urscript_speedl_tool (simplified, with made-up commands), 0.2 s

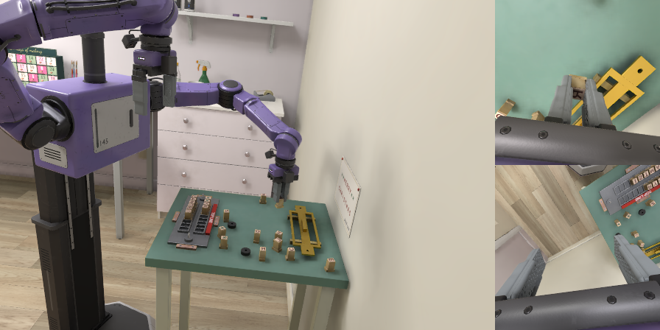R -192 214 843, 0 100 0, 40 0 92, 94. L 171 582 1160, 0 100 0, 92 0 38, 18. Base. Camera 666, 4 38 93, 100 -10 0

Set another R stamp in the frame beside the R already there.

right: speedl(in_tool([0.000, 0.000, 0.000, 0.00, 0.00, 0.00]), a=5)
right: rq_move(0)
left: speedl(in_tool([0.004, -0.131, -0.016, 0.01, 0.00, 1.79]), a=5)
left: rq_move(255)
set_base([0.000, 0.000, 0.00])
